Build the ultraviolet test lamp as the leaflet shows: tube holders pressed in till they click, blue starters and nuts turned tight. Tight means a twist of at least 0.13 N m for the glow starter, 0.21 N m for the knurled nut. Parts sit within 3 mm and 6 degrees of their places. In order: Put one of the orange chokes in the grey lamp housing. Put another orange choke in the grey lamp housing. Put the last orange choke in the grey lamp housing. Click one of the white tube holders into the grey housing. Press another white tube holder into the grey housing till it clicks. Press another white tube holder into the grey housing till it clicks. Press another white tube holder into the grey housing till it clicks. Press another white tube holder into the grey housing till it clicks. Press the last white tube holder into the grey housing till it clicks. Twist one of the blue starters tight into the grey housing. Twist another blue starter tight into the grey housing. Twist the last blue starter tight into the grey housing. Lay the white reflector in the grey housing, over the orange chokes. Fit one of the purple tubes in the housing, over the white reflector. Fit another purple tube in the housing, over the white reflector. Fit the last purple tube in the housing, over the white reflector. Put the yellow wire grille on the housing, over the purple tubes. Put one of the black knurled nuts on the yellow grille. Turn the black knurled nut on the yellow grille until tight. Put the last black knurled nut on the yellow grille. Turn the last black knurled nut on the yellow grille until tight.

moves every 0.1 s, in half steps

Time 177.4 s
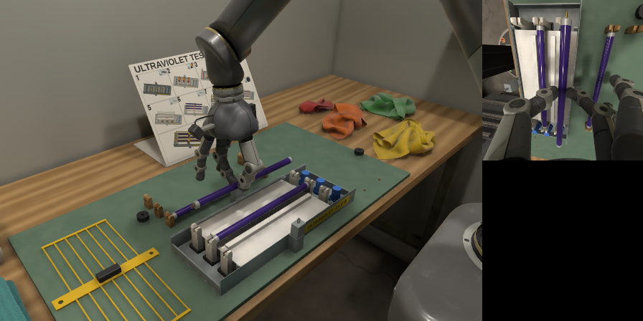C530 R501610420510599489433515572010t500482676i530594676m500515678r470594677e548478376

R513524488
R504518495
R500510500
hold
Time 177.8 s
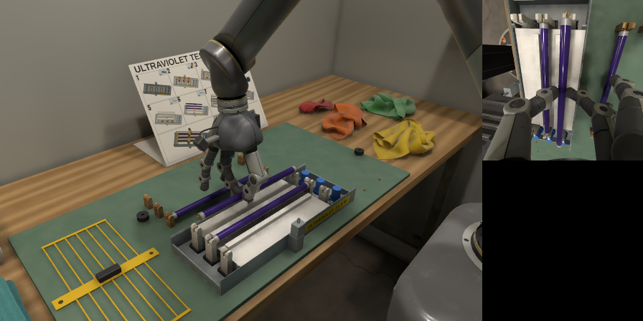C530 R502614418511599488433516572010t500482676i530594676m500515678r470594677e547479376

hold
hold
hold
R498504499
R498508499503500499500
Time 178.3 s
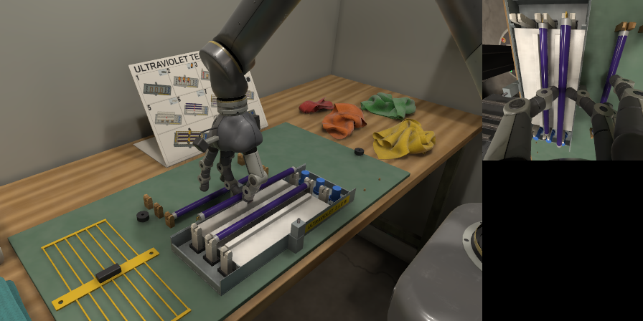C530 R502615418511599488433516572010t500482676i530594676m500515678r470594677e547479376

R498514499
R498518499501498498500
R497520501
R499520502
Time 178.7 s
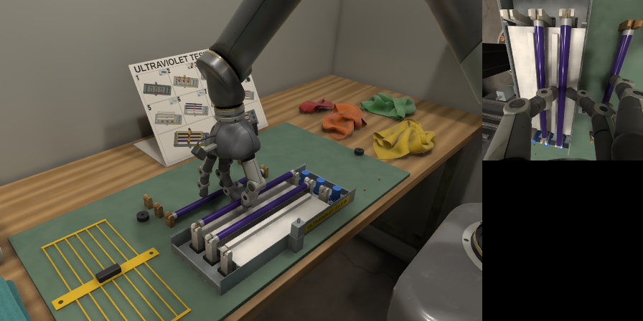C530 R501619418512599489432516572010t500482676i530594676m500515678r470594677e544481377

R502516501
R502510501t500506498m500490497
Rt500502499m500497499
Rt500499500m500501500
